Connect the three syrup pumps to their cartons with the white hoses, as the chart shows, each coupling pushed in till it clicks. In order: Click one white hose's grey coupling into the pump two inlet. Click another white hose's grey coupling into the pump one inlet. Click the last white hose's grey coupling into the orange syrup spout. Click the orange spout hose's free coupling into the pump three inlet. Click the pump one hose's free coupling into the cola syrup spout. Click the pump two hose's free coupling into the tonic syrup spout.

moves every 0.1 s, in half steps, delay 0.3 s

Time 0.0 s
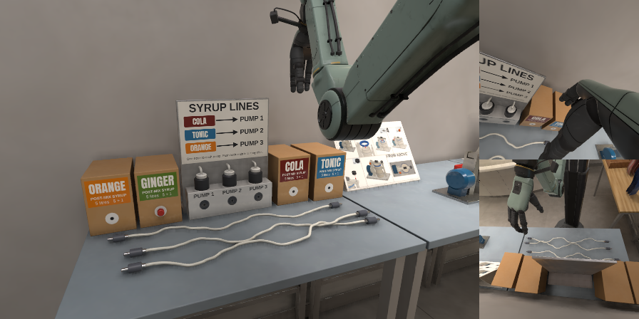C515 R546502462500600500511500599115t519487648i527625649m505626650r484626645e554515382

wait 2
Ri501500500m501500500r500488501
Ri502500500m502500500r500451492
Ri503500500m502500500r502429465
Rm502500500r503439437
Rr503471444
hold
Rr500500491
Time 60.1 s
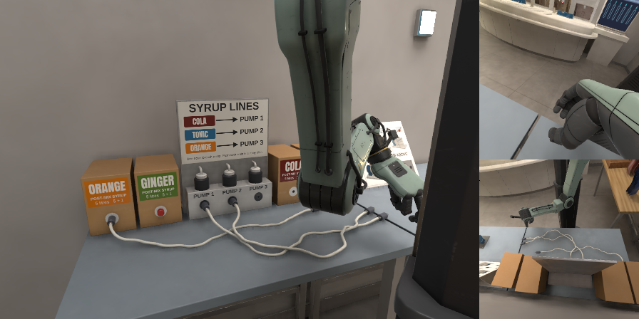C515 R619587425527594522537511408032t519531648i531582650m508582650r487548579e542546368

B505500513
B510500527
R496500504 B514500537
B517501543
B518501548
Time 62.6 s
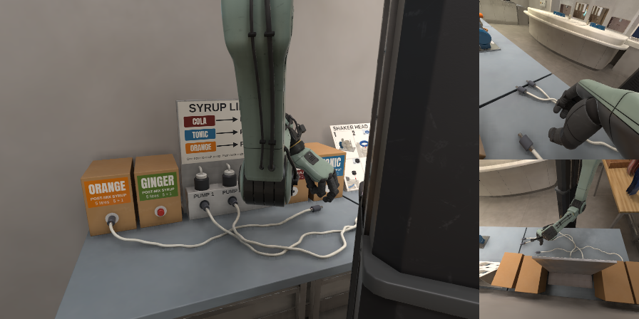C515 R566585456519594530568510427032t519531648i531582650m508582650r487548579e513546375

R481538510491488491500
R492520503
R498506500500498500500
hold
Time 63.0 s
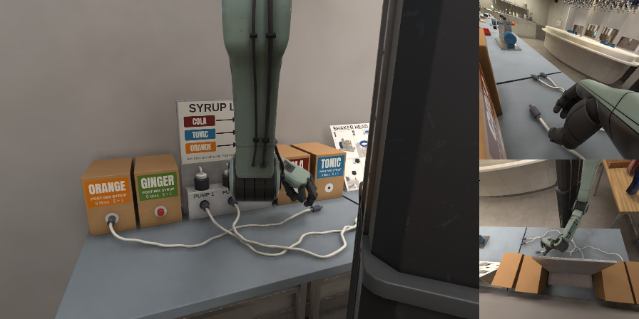C515 R552594464523594526580497440032t519531648i531582650m508582650r487548579e508545378

hold
R508504503500488500500
R514510505500478500500
R518518504500472500500
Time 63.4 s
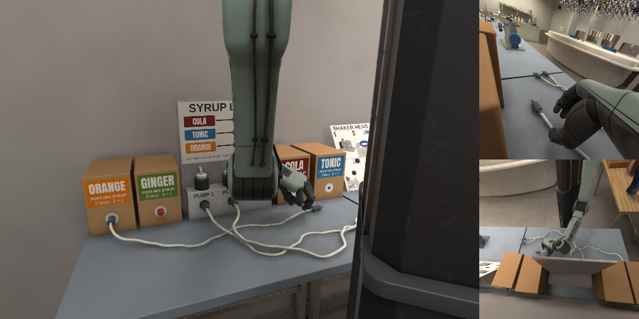C515 R551598464525594524582492443032t519531648i531582650m508582650r487548579e507545379

R518524504500472498500
R512530501502482498500
R506530499502492500500
R505520488500500500500
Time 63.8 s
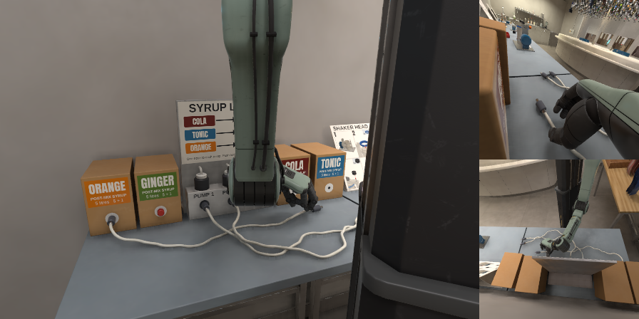C515 R552599465522594526588493453032t519531648i531582650m508582650r487548579e508546374

R506506478500506500500
R512500463500510500500
R515500451500514500500m500501500
R518500443500518500500
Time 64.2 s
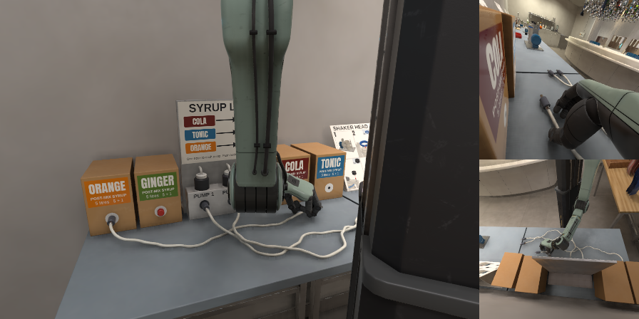C515 R555605466519594529593492463032t519531648i531582650m508582650r487548579e509548371

R520500440500518500500
R520500438500518500500
R520498440500520500500
R518484458500522500500
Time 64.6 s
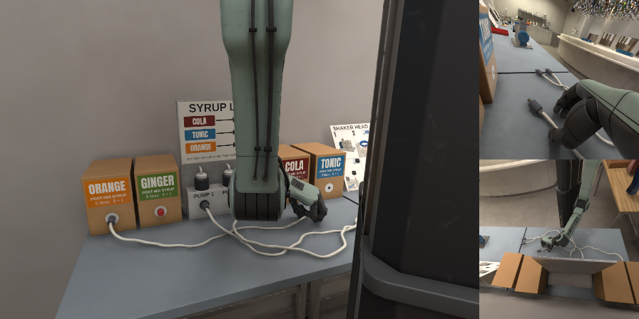C515 R558606455522594527588493453032t520531648i531582650m508582650r487548579e509549365

R516468479502526502500
R514464503503530506500
R510470517505532507500
R512478523505534507500
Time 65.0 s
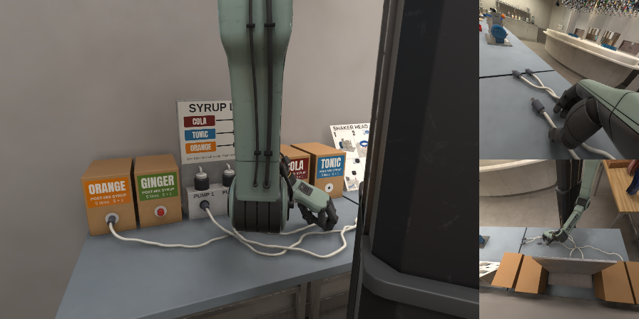C515 R563604443526594524580493441032t520531648i531582650m508582650r487548579e510551359

R512486521507534507500
R512490521508534505500
R510494519508532505500
R508496517508526505500
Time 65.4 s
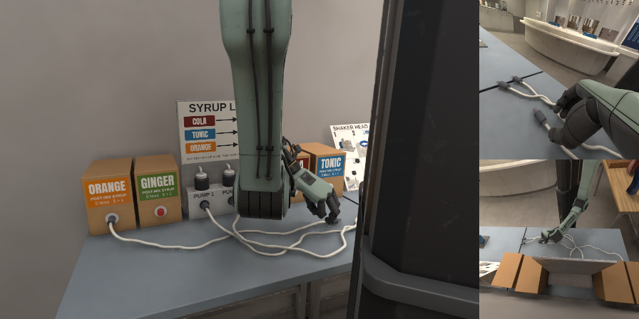C515 R566598445527594522564500423032t520531648i531582650m508582650r487548579e512548369

R507498513506520505500
R505498507502512502500
hold
hold
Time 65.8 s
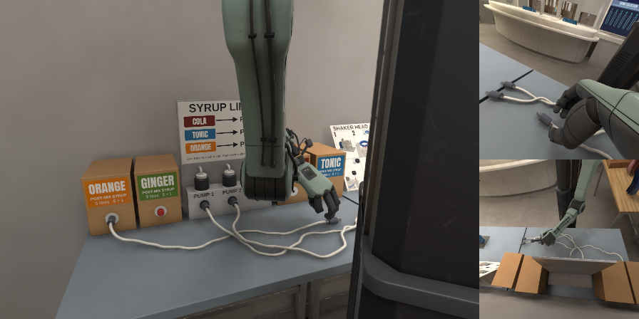C515 R568596449528594521546506411032t520531648i531582650m508582650r487548579e516544379

hold
R514514501494504501500
R526528501486508501500
R524536502484508500500
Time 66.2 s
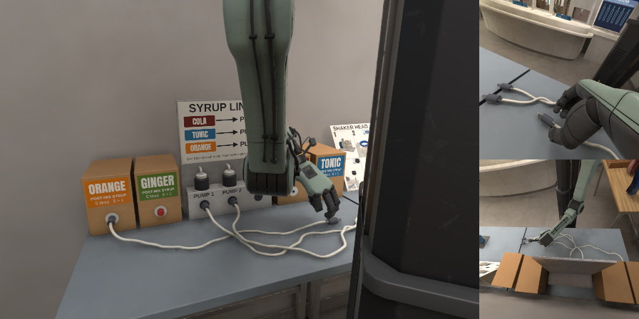C515 R569596450529594520539508408032t520531648i531582650m508582650r487548579e517543381

R514540501488506501500
R506534501494502501500
R500522498496500500500
R498512498
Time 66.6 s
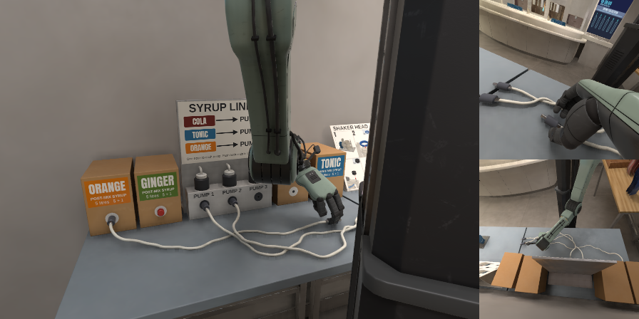C515 R573603450529595510534499406032t520531648i531582650m508582650r487548579e519539388

hold
hold
Rt500503500i500498500m500500501
R498510500502500502500t501511498i499495499m500497500r500501497
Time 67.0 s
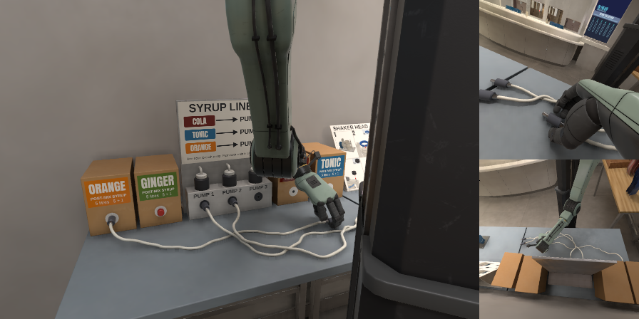C515 R574606450530595507534496406031t520531648i531582650m508580648r487548579e521537392

Rt501518496i499491498m499493499r500500496
Rt502519495i499491498m499491498
Rt501514496i499492498m499491498r500500497
Ri499491498r500500497
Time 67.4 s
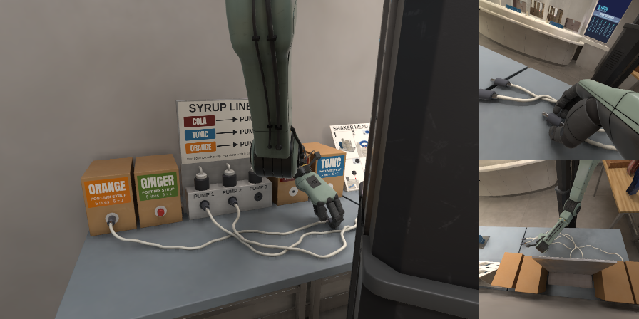C515 R574606450529595507534496406024t520537648i530579649m509580648r486549578e521537392

Ri499490498r500500497
Rt501513496m500493499r500501497
R500506502r500501497
R500500502t502514496i498490497m500493499r500501497
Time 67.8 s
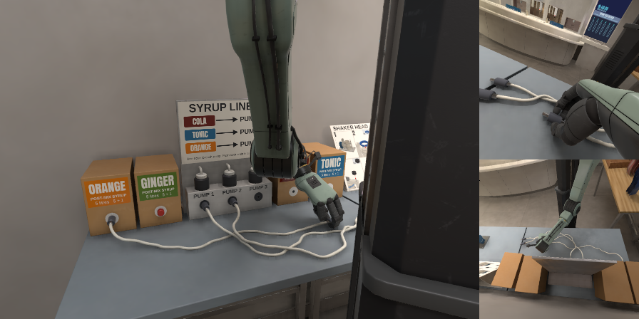C515 R574606450529595507534497406015t520542647i530577649m508576647r487549574e521537392

R500492502
R498480500502496500500t502515495m499492498r500501498
R496468500504490500500t501510497i499493498m499495499r500501498
R492464499508482503500r500501498
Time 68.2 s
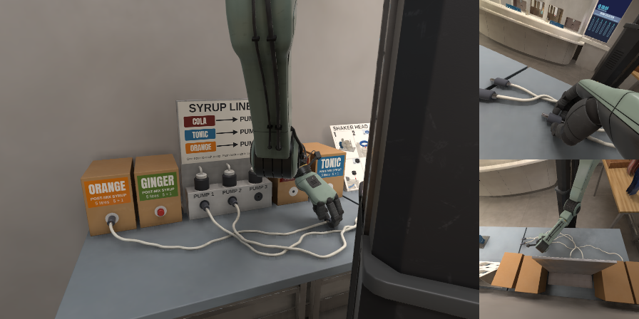C515 R573606450529596507534497406015t520541647i530576649m508575648r486550570e521537392

R490464499510478503500r500501499
R492472497508480503500t502511497m500495498
R494482499504484502500t501508498i500496499m500495498r500501500
R498492500502492500500t501507498i500496499m500495498
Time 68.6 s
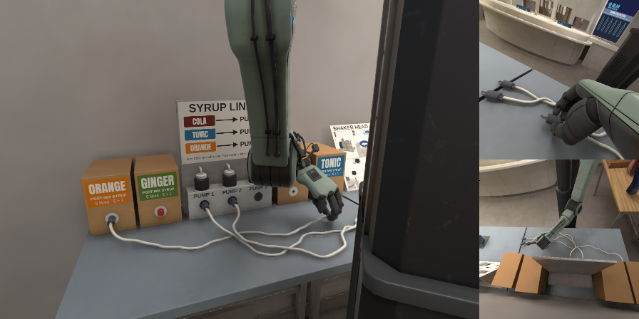C515 R572599450526596514543501410011t520544647i530573649m507574649r486551568e519540387

Rt498489505i501505503m501502503r500497512
Rt498488504i501507502m501505503
Rt499498501i500501501m500501501r500498508
R498500500502502500500t500492501i501502501m500504501r500500503
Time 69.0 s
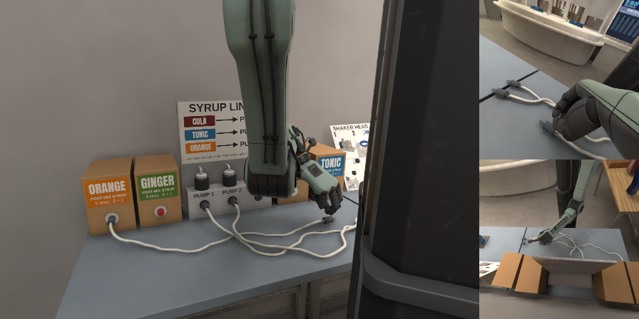C515 R571596450523595519551505414000t521554644i530568647m507567646r486552568e517544380

R494500497504506498500t500490501i500505501m500507501
R490502495506512497500t500485501i501510500m500511501
R484504494508520497500t500490501i500508500r500500501
R482502496506522499500
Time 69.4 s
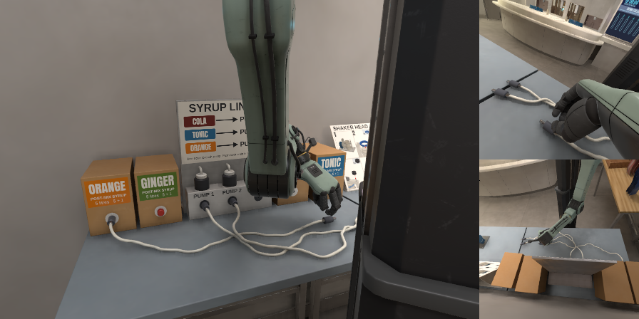C515 R571596450524595520550506414009t520544647i530572650m508572649r487548579e517544380

R484502496502518500500
R490502499500514500500
R496500500
hold
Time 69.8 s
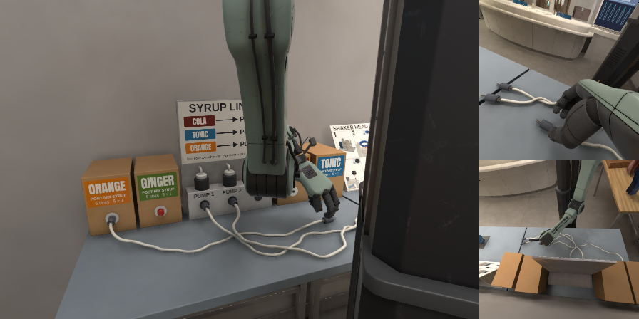C515 R568596449528594521538509408031t519531649i531581650m508581650r487548580e516544380

hold
R508508505498494500500
R515518510494486497500
R517526512488484499500
